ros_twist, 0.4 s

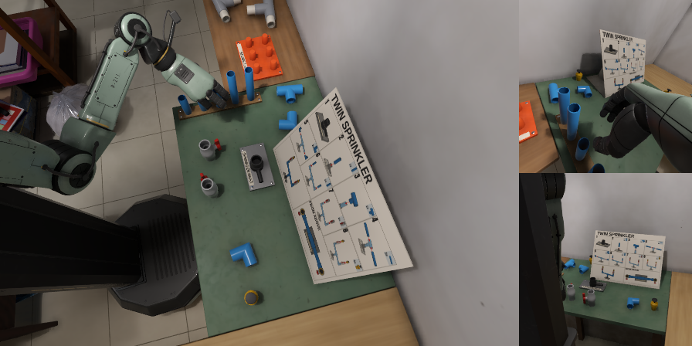R 486 262 130, 27 16 -95, 51 -86 1, 43, tips 20 25 149, 31 87 150, 8 87 149, -13 49 80. Base. Camera 487 -269 821, 8 34 -94, 96 -28 -2

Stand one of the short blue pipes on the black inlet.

twist: {linear: {x: -0.022, y: 0.075, z: -0.041}, angular: {x: -0.01, y: 0.00, z: 0.17}}
gripper: {position: 0.043}
thumb: {thumb_x: 0.000, thumb_y: 0.000, thumb_z: 0.000}
index: {index_x: 0.000, index_y: 0.000, index_z: 0.000}
middle: {middle_x: 0.000, middle_y: 0.000, middle_z: 0.000}
ring: {ring_x: 0.000, ring_y: 0.000, ring_z: 0.000}
cmd_vel: {linear: {x: 0.000, y: 0.000}, angular: {z: 0.000}}
